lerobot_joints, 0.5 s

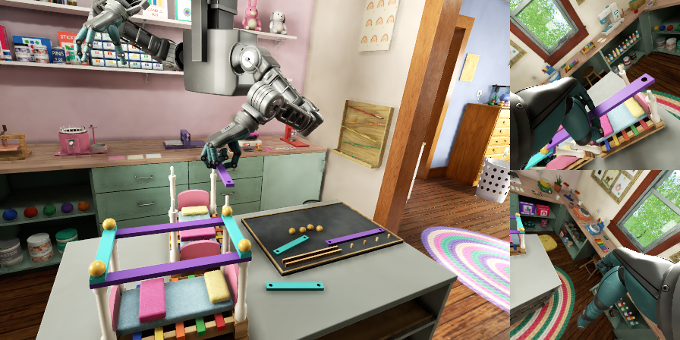R joints 112 15 -91 92 -104 85 -102, 544 49 517, 0 0 -100, 100 0 0, 96, tips 15 -12 123, 21 106 124, 4 106 125, -13 107 122. L joints -1 51 15 101 76 -77 -39, 482 455 253, 2 -2 -100, -78 63 -3, 7, tips 18 -31 106, 18 -62 108, 6 -45 63, -10 -43 56. Torso joints 604. Base. Camera 1006 909 507, -79 -51 -34, -56 82 6
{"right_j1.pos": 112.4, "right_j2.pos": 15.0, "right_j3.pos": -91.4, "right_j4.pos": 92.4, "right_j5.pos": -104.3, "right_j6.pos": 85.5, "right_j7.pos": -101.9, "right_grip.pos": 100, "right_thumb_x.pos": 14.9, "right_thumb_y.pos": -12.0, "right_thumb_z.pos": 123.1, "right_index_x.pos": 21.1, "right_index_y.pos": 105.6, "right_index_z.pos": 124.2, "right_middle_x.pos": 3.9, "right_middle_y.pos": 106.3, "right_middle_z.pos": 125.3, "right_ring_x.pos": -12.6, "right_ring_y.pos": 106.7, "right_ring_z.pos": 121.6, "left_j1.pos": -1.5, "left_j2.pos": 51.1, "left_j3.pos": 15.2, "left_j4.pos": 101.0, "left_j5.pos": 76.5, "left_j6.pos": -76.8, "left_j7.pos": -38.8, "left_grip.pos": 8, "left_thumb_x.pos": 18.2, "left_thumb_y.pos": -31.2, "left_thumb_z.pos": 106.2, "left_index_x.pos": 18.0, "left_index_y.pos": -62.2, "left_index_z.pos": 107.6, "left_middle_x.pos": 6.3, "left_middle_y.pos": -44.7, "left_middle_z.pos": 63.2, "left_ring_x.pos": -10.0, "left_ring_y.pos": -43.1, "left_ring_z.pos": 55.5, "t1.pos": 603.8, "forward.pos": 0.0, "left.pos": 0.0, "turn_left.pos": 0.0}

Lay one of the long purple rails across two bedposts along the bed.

{"right_j1.pos": 112.4, "right_j2.pos": 15.0, "right_j3.pos": -91.4, "right_j4.pos": 92.4, "right_j5.pos": -104.3, "right_j6.pos": 85.5, "right_j7.pos": -101.9, "right_grip.pos": 100, "right_thumb_x.pos": 14.9, "right_thumb_y.pos": -12.0, "right_thumb_z.pos": 123.1, "right_index_x.pos": 21.1, "right_index_y.pos": 105.6, "right_index_z.pos": 124.2, "right_middle_x.pos": 3.9, "right_middle_y.pos": 106.3, "right_middle_z.pos": 125.3, "right_ring_x.pos": -12.6, "right_ring_y.pos": 106.7, "right_ring_z.pos": 121.6, "left_j1.pos": -1.6, "left_j2.pos": 50.4, "left_j3.pos": 14.5, "left_j4.pos": 100.3, "left_j5.pos": 76.1, "left_j6.pos": -75.9, "left_j7.pos": -40.0, "left_grip.pos": 0, "left_thumb_x.pos": 18.4, "left_thumb_y.pos": -34.7, "left_thumb_z.pos": 104.5, "left_index_x.pos": 18.9, "left_index_y.pos": -57.2, "left_index_z.pos": 105.4, "left_middle_x.pos": 6.4, "left_middle_y.pos": -44.7, "left_middle_z.pos": 63.2, "left_ring_x.pos": -9.9, "left_ring_y.pos": -42.5, "left_ring_z.pos": 55.8, "t1.pos": 603.8, "forward.pos": 0.0, "left.pos": 0.0, "turn_left.pos": 0.0}
